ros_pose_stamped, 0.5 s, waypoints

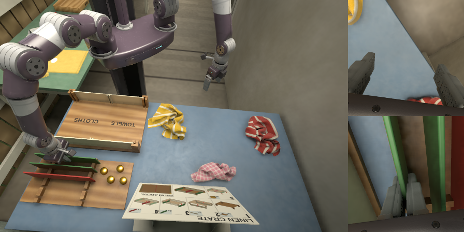R 269 -584 858, -1 0 -100, 71 -70 -1, 10. L 454 195 1022, 0 0 -100, 0 100 0, 94. Base. Camera 767 -408 1644, -38 40 -83, 66 75 6
right_pose: {position: {x: 0.2689, y: -0.5841, z: 0.8585}, orientation: {x: -0.923, y: -0.385, z: 0.004, w: 0.003}}
right_gripper: {position: 0.0097}
left_pose: {position: {x: 0.4539, y: 0.1954, z: 1.0223}, orientation: {x: 0.000, y: -1.000, z: -0.001, w: 0.001}}
left_gripper: {position: 0.0940}
base: {forward: 0.0000, left: 0.0000, turn_left: 0.000}

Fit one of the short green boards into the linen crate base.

right_pose: {position: {x: 0.2693, y: -0.5762, z: 0.9648}, orientation: {x: -0.914, y: -0.405, z: 0.002, w: 0.005}}
right_gripper: {position: 0.0000}
left_pose: {position: {x: 0.4540, y: 0.1955, z: 1.0222}, orientation: {x: 0.000, y: -1.000, z: -0.001, w: 0.001}}
base: {forward: 0.0000, left: 0.0003, turn_left: 0.000}
